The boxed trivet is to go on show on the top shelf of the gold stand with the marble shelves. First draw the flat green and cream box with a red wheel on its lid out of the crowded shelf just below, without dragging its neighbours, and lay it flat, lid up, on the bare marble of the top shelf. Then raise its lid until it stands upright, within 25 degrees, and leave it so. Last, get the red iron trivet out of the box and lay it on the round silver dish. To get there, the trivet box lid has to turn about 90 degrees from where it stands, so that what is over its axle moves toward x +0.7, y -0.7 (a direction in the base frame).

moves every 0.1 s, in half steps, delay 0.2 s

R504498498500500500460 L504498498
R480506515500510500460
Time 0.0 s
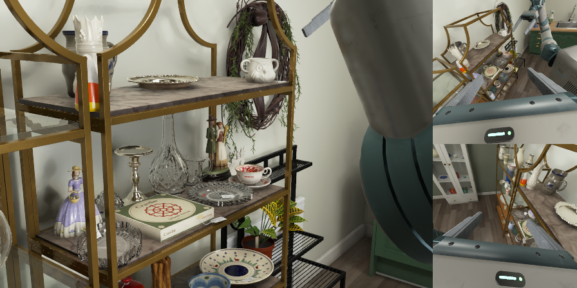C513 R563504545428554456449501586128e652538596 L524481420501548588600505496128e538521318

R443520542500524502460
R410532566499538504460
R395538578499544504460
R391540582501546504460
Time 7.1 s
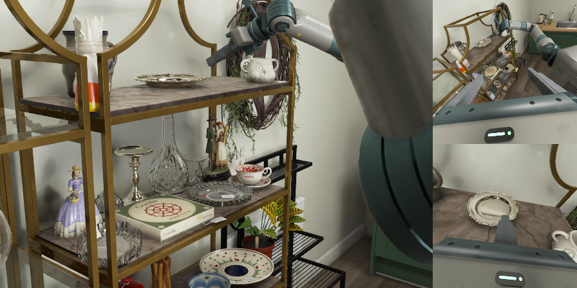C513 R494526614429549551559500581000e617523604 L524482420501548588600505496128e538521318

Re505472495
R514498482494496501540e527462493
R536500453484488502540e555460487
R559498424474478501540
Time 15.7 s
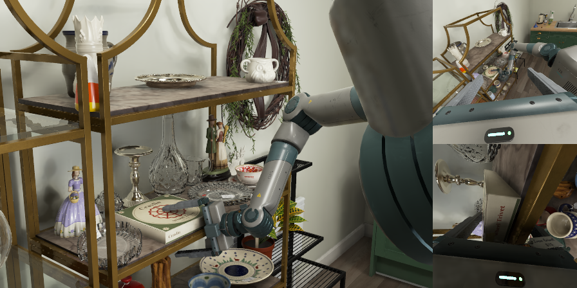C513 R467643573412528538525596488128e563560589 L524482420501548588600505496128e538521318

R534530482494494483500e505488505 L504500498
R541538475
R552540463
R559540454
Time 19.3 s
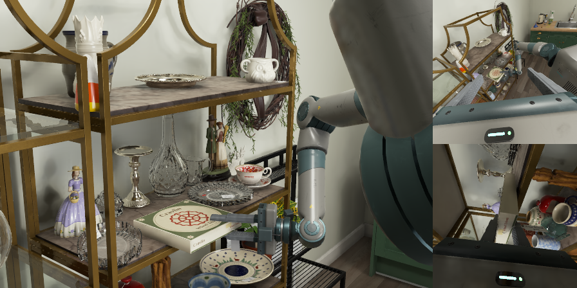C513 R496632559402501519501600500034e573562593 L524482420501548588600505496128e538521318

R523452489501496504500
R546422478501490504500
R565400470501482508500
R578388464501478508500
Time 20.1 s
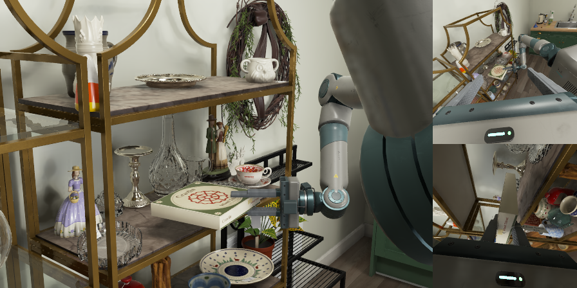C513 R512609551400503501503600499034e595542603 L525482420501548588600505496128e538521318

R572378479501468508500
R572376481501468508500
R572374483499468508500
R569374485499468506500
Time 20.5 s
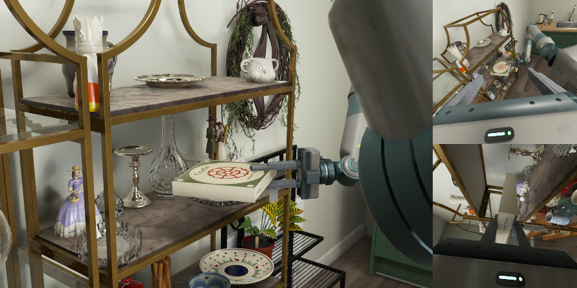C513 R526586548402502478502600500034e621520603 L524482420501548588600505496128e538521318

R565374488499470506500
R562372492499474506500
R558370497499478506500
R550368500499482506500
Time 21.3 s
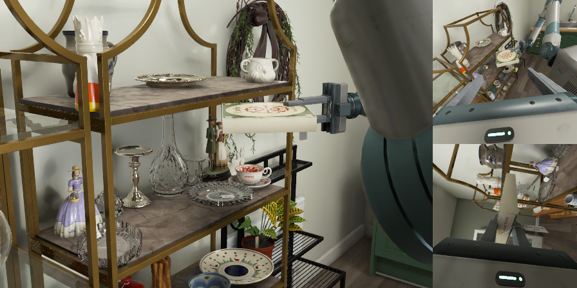C513 R543546547412502453502600501034e647472578 L524482420501548588600505496128e538521318

R405434528497518506500
R381462531497524506500
R371478530497526506500
R368484527497528506500
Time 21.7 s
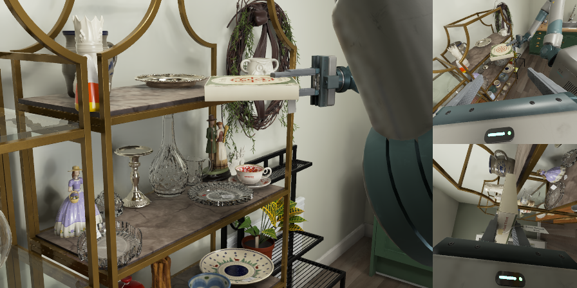C513 R525533552407502464502600501034e645467574 L524482420501548588600505497128e538521318

R369484519499530506500e412548566
R374486512499532506500e386532555
R380488505499534506500e366520543
R414494503499526506500e393518530
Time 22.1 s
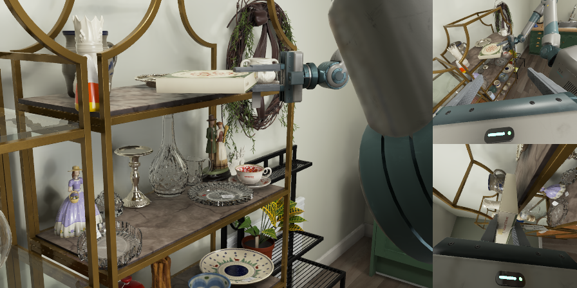C513 R502531556402501482501600500034e631472583 L524482420501548588600505497128e538521318

R454496500
R490496501
hold
hold
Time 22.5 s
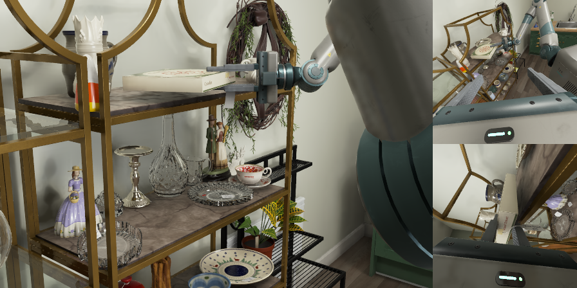C513 R493532556400501491501600500034e619472585 L524482420501548588600504497128e538521318

hold
R499494496501500504500
hold
R501494496499500506500
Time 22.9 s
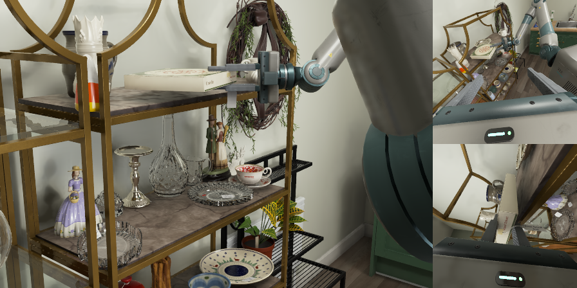C513 R493532556400501491501600500034e619473585 L525482420501548588600505496128e538521318

R506492497499500508500
hold
hold
hold
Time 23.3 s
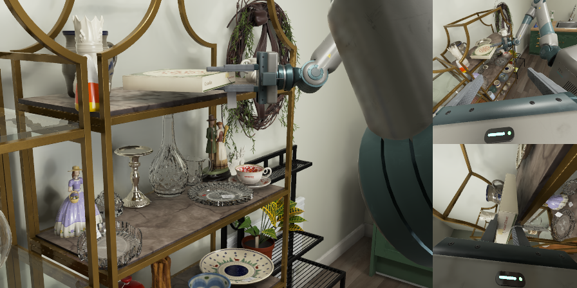C513 R493532556400500491500600500034e619473586 L524482420501548588600505497128e538521318

hold
R501494496499500506500
hold
R504492498
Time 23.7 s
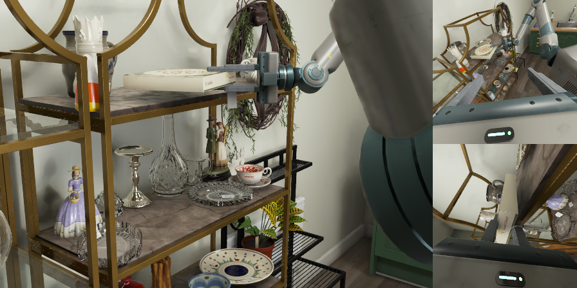C513 R493532556400500491500600499034e618473586 L524482420501548588600505496128e538521318

R506490499501500506500
hold
R504492498
hold
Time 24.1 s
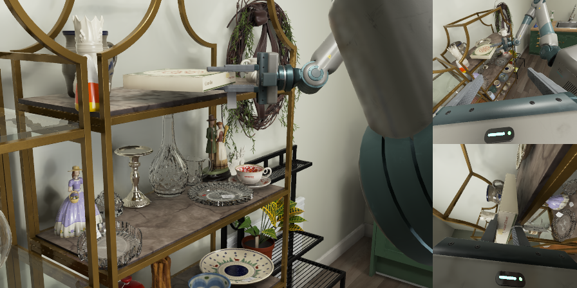C513 R493532556400500491500600500034e619474586 L524482420501548588600505496128e538521318

hold
hold
hold
R504496498
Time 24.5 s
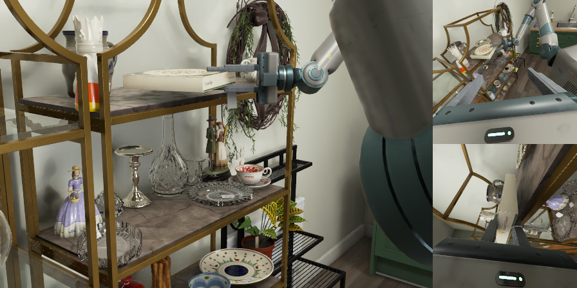C513 R493532556400500491500600500034e618474586 L524482420501548588600505497128e538521318

R500512498499502506500
R494532499501502504500
R492542499500502502500e459530523
R492540501e464524517
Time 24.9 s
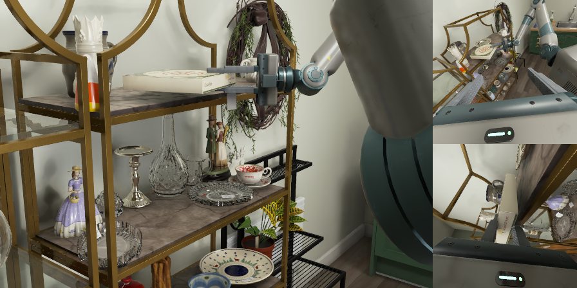C513 R492536556400500492500600500034e616476588 L524482420501548588600505497128e538521318

R498522498500500502500e475516511
Re491514509
Re498500502
Re498500502
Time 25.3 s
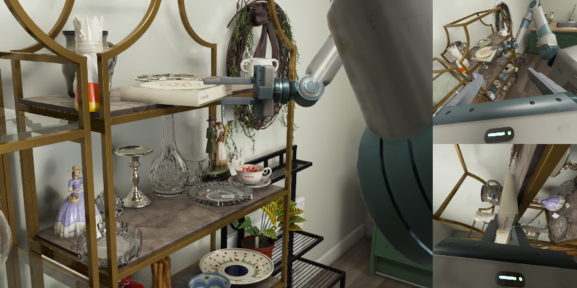C513 R491540557400499492499600500034e612479590 L524482420501548588600505496128e538521318

Re502498502
Re502498502
R504498498e501498504
R504498498500500500522e498502502
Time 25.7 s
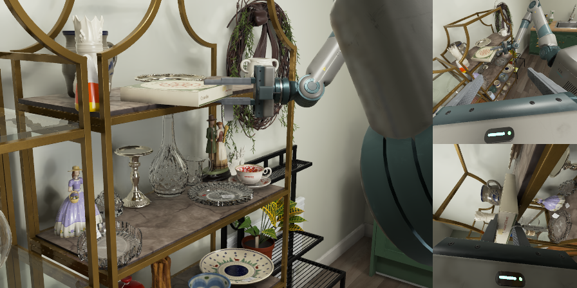C513 R491540557400499492499600500034e611480590 L524482420501548588600505497128e538521318

R511498491500496498500e506492497
R522498483499492494500
R537498471501484492500
R550496461501478492500
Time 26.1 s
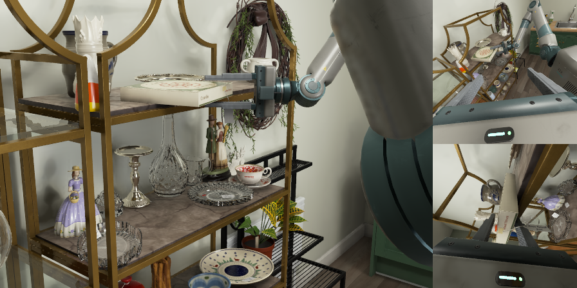C513 R493540555401501490501600500056e613478589 L524482420501548588600505496128e538521318

R552498461502478488500
R543498470504482481500
R530500480505488477500
R520500485505494475500e517446458
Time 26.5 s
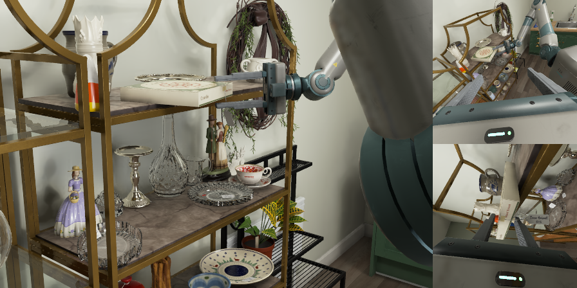C513 R501540550403510478510600502056e621473585 L525482420501548588600505496128e538521318

R515500488505496475500
R513500488507496475500e520460463
R515498490508496471500e535476471
R519498492510496466500e543486476
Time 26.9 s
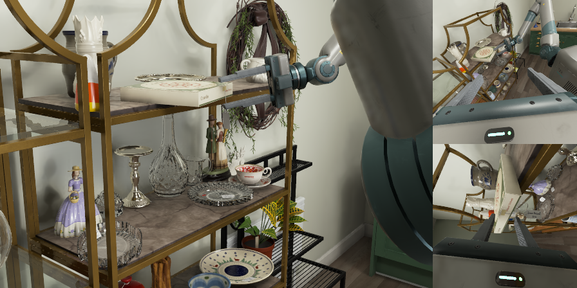C513 R503541548406525476525597506056e625465578 L524482420501548588600505497128e538521318

R517496494507498473500e532492486
R512498497e515496492
hold
hold
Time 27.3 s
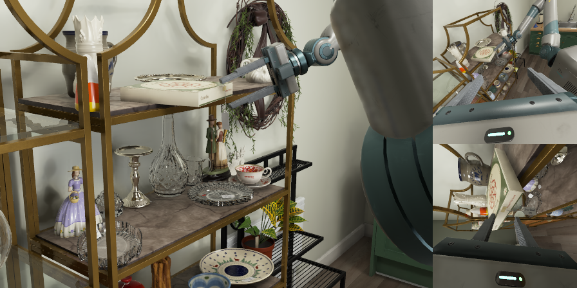C513 R505540547411539476538592510056e632463575 L525482420501548588600505496128e538521318

hold
hold
hold
hold
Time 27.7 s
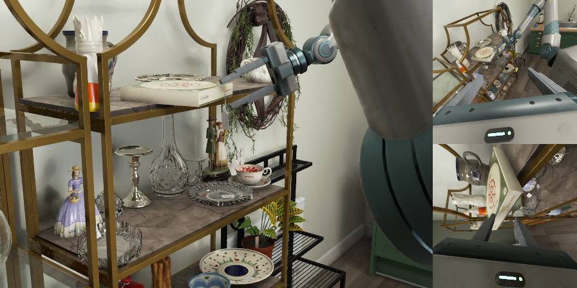C513 R505541547411539476538592510056e632463575 L524482420501548588600505497128e538521318

R495498478500494500460
R485498464500492500460
R470498470500500500460
R459498491500512500479
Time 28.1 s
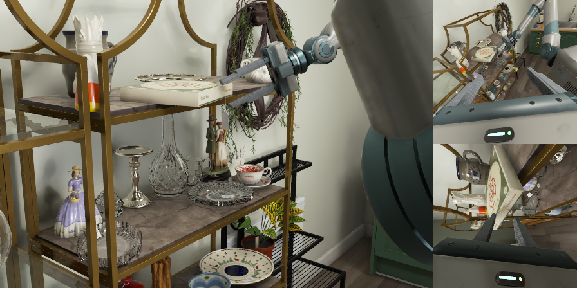C513 R503541543412539474538592511012e630463576 L525482420501548588600505497128e538521318

R455496508500520500500e410442457
R453496514500522500500e421458464
R460494517500520500500e436470472 L504498498
R468492516500516502500e446476473
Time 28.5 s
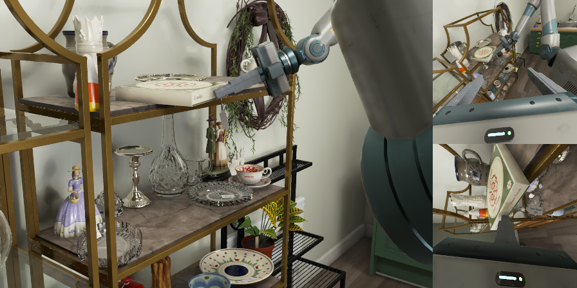C513 R495541544410540483539592507000e616454569 L524482419501548588600505497128e538521318

R479490513500510502500e466486486
R489490505e484498498
R494490503500502500500e499504506
R498490502e503508510
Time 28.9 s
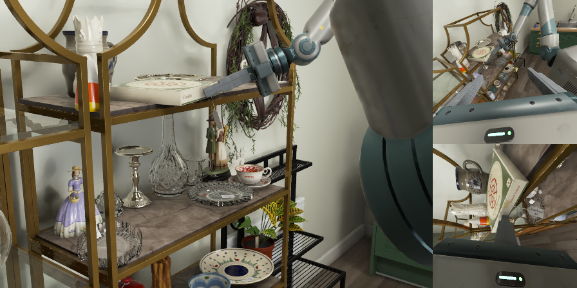C513 R491540546409539489539592504000e610451566 L524482420501548588600505497128e538521318

R498488502e505508509
R498488500e505508509
R498486500e505508509
R498482500e509506507
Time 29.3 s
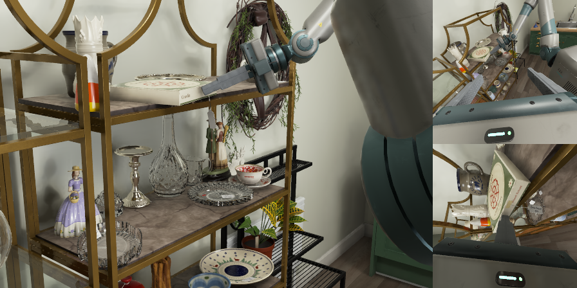C513 R490538547409540489539592504000e612453567 L525482420501548588600505497128e538521318

R498472500e517506506
R498464500e523506503
R496452501500500502500e524502499
R494442503501500506500
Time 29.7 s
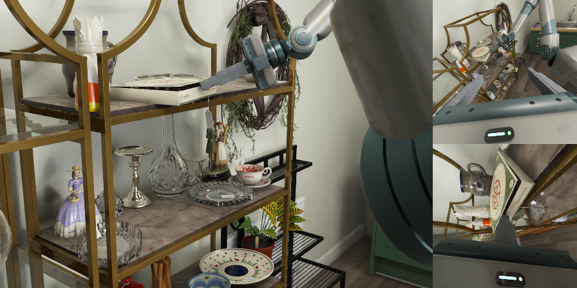C513 R489535547409540489539592504000e616454568 L524482420501548588600505497128e538521318

R490438503500500514500
R484436504499500522500
R479438507496500533500
R475436511495500539500
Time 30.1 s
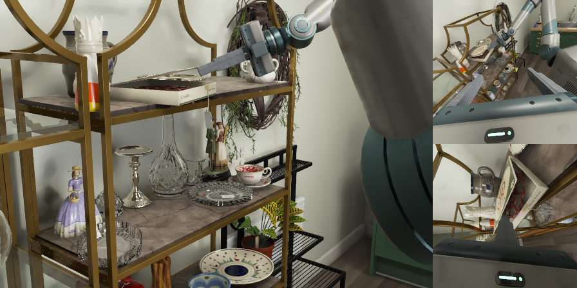C513 R487525548406533489533594504000e620455569 L525482419501548588600505496128e538521318

R471438512493500543500
R467438512496500545500e474574566
R463440513496500547500e460582568
R459444513496502547500
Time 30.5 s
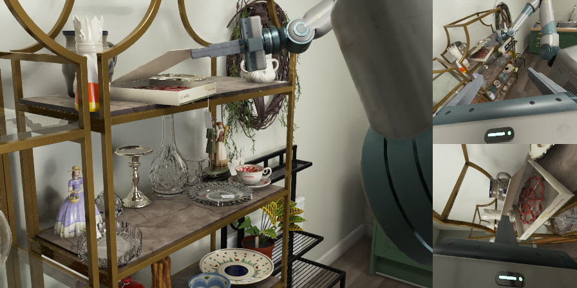C513 R482514550401510488510600501000e620466580 L525482420501548588600505496128e538521318

R456452518499504538500
R455462524504508530500
R453474528512514515500
R453486530520518501500
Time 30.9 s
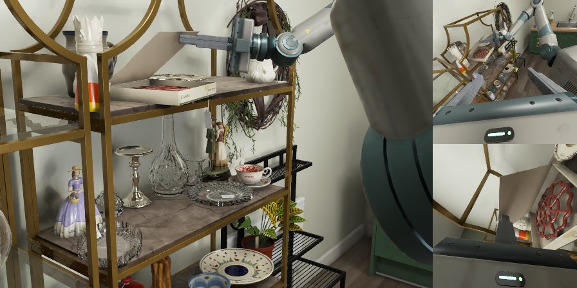C513 R473505554402485491485599501000e612479589 L524482420501548588600505497128e538521318

R454494532525524491500e441426449
R458500532528526484500e436406427
R460506531532526480500e437406419
R462510531533526478500e442424427
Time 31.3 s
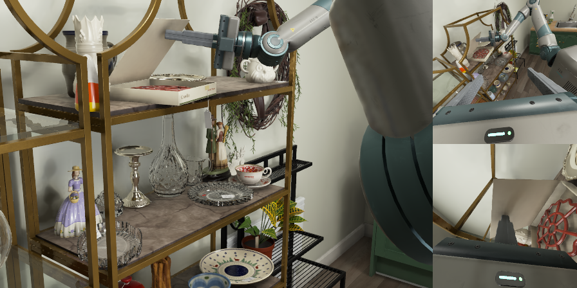C513 R465505559401489501489598515000e603470583 L525482420501548588600505497128e538521318

R466512533533526476500e445440434
R468514534531524476500e446448436
R472514532531522474500e448450436
R472514530531522472500e446456436
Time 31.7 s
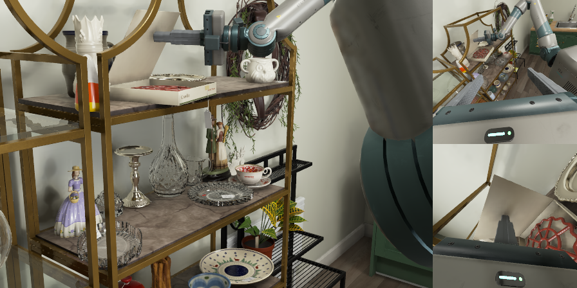C513 R457507566401503516509593537000e594458571 L524482420501548588600505497128e538521318

R473514528530522470500e445460434
R474514530528522470500e443464433
R474512530528518468500e446470436
R474510530526516468500e452484454
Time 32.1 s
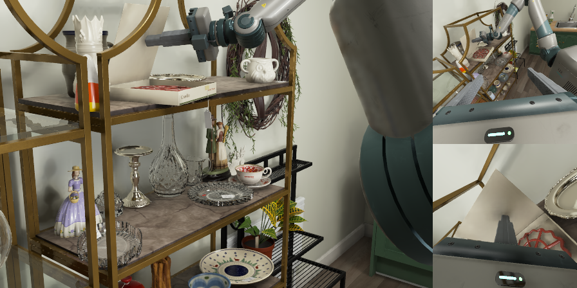C513 R453510571405514529527583549000e586451560 L524482420501548588600505497128e538521318

R473506526521512471500e460496473
R478506519513508478500e468504488
R495502507508502485500e485500494
R517502494509498489500e504496499
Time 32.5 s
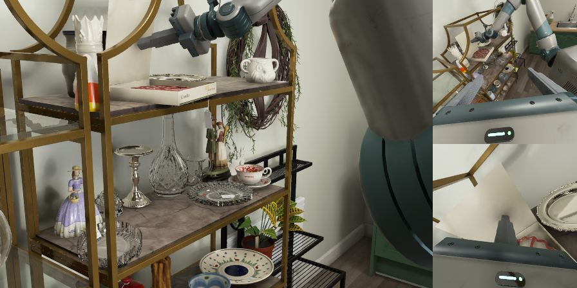C513 R447512575412526539545569557000e579449554 L524482419501548588600505497128e538521318

R546502478511498489500e524492501
R566506463515498488500e537490503
R578512446518500484500e536490501
R582516433522504481500e526490497
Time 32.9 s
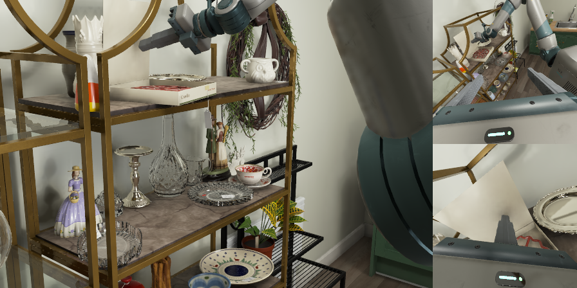C513 R454513572413530540549561562000e583448555 L524482420501548588600505496128e538521318

R579522423522506479500e511492493
R576524418524508479500e497494490
R572526414523508477500e482496488
R568524419521508477500e472500487
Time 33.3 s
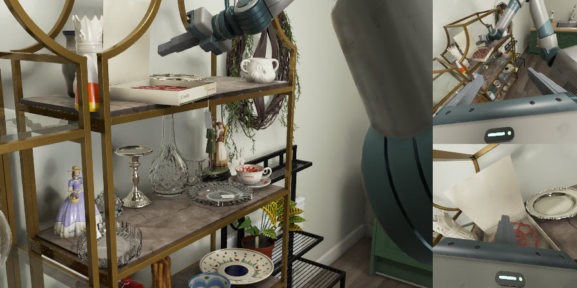C513 R468517559419534547558546567000e588446555 L525482420501548588600505496128e538521318

R549516443514506484500e474500489
R527508472e481502492
Re487502496
hold
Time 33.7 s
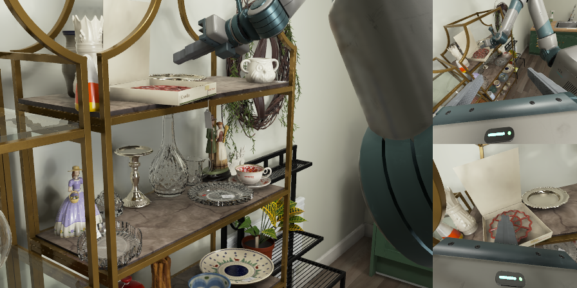C513 R475520550423536553564535569000e585446553 L524482419501548588600505496128e538521318

hold
hold
hold
R491510509504502487540e478508501
R478522521507504475540e460516505
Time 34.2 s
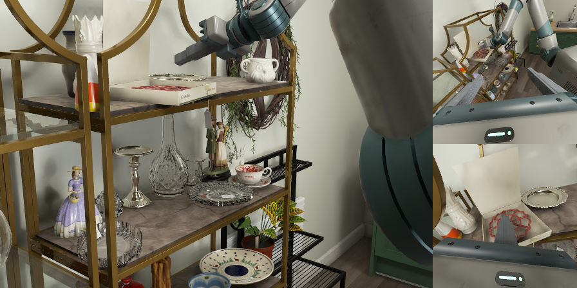C513 R475520550423537553564535568000e585446553 L524482420501548588600505496128e538521318

R468534530510504465540e446522507
R464538533511504462540e442526507
R466538535511504462540e438530506
R470536534512504464537e437534508
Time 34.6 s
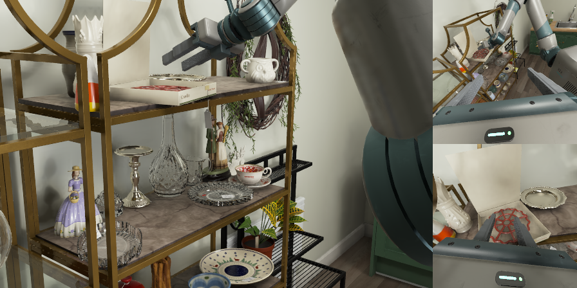C513 R471524554430545556570522568068e578449554 L525482419501548588600505497128e538521318

R474534532508504471500e439538516
R479536525507502477500e445546525
R483538522e454554536
R488538516e463556541
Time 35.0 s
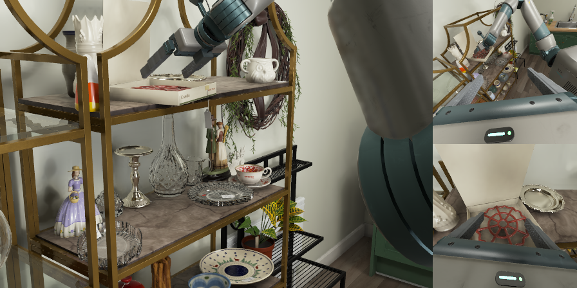C513 R464532560443555561574501567118e568455557 L524482419501548588600505497128e538521318

R491536511e471552538
R497530508e475542527
R501520504e482528514
hold
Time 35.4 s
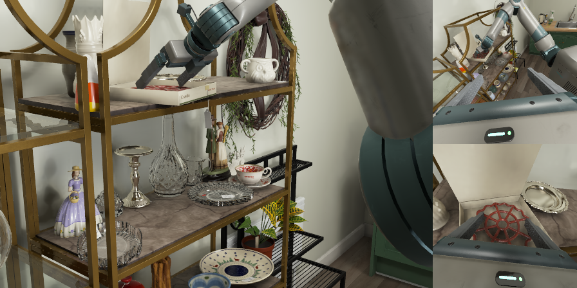C513 R462538562445556562574499567118e564464563 L524482420501548588600505497128e538521318

hold
hold
hold
hold
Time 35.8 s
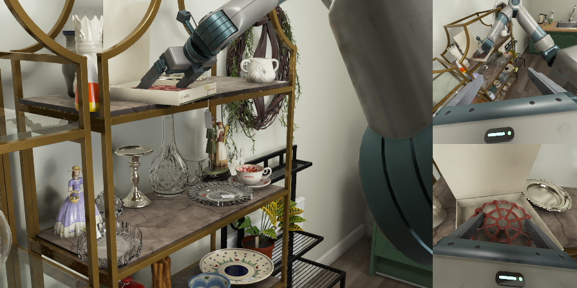C513 R462540563445556562574499567118e563466565 L524482420501548588600505497128e538521318

hold
hold
R504496499
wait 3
R502496500500500500474
hold
hold
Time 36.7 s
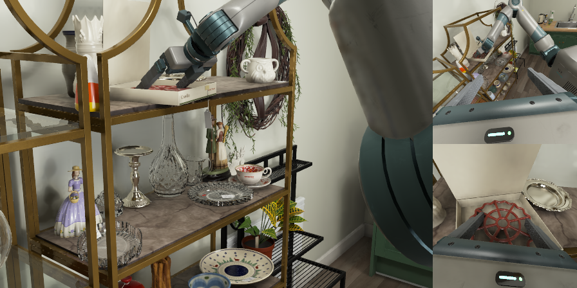C513 R462540563445556562574499567118e563466565 L524482420501548588600505496128e538521318

hold
hold
hold
R504478498e499508508
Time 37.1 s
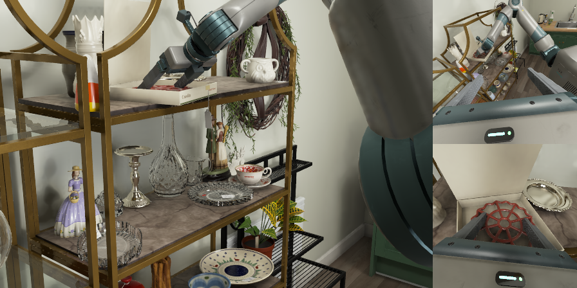C513 R462540563445556562574499567105e563466565 L524482420501548588600505496128e538521318

R504458499e506512517
R509444505e517508520
R520442516e527504519
R541456541
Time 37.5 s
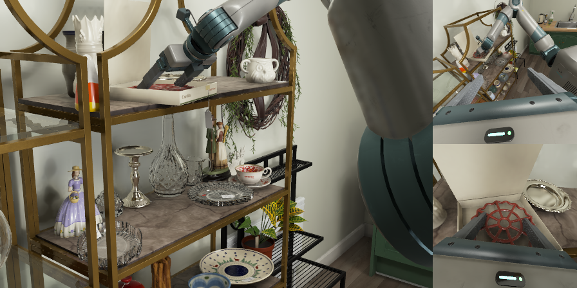C513 R462537563445556561574499567105e565467567 L524482420501548588600505496128e538521318

R559472567
R568488590500502500500
R563494603
R554496608
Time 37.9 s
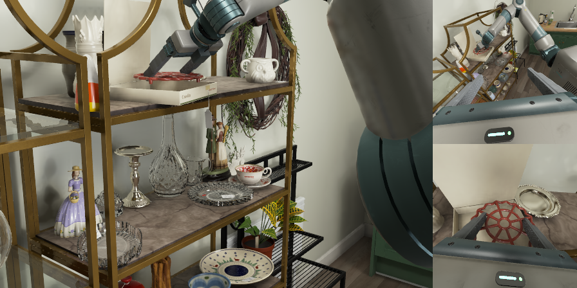C513 R470531573444556561574499568105e577471577 L524482419501548588600505496128e538521318

R542494610
R528494611
R510492614502502502500e537556540
R490494612e514548529
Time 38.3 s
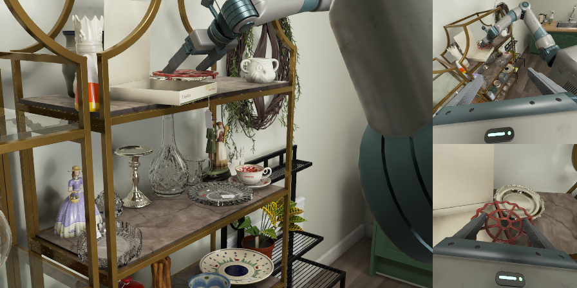C513 R477531591445557561574499567105e591481588 L524482420501548588600505496128e538521318

R469494609e492536517
R452496597
R440496584
R440500566502498502500
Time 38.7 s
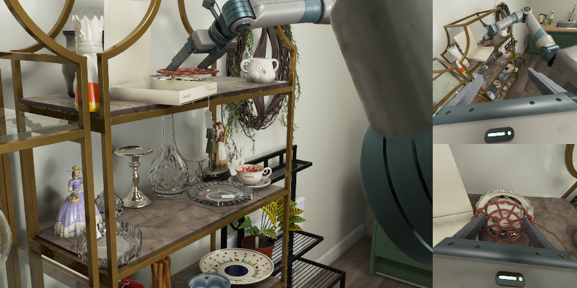C513 R472531613445557562575499567105e592489593 L524482420501548588600505497128e538521318

R448502551
R467500528
hold
hold
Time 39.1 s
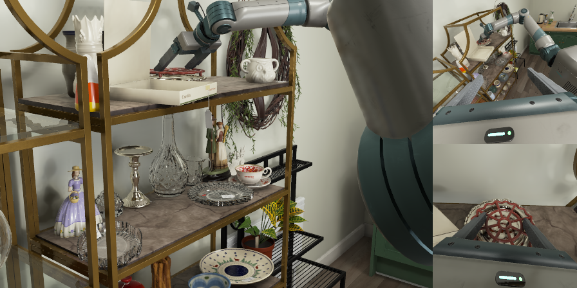C513 R463533623445557561574499567105e585490591 L524482420501548588600505497128e538521318

hold
R503492496
hold
hold
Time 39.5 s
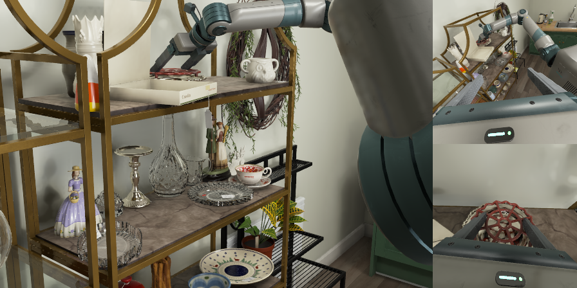C513 R462533624445556561574499567105e585489591 L525482420501548588600505496128e538521318

R503494496
R503492494
hold
hold
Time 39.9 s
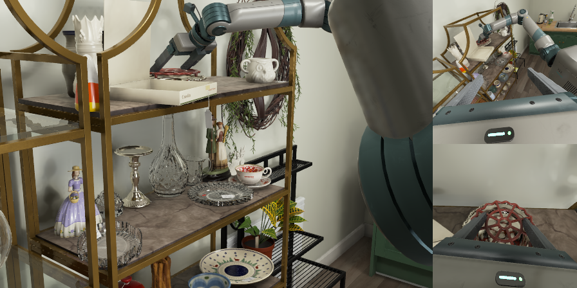C513 R461533624445556561574499567105e584489591 L524482420501548588600505497128e538521318

hold
hold
R505498495
R503504496
R503508494
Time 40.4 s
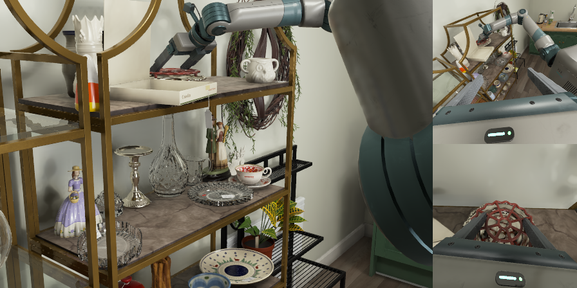C513 R461533623445556561574499567105e584489591 L524482420501548588600505497128e538521318

R503508494
R503504494
hold
hold
